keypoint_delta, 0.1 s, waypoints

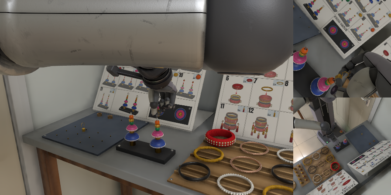R 22 235 606, -9 99 4, 48 0 88, 1, tips 14 28 91, 15 46 92, 6 36 57, -8 35 50. Base. Camera 1143, -1 29 96, 100 3 0

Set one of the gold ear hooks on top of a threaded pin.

R501509501502499504497499496t500502499i500498499m500500500r500500500 B500500500
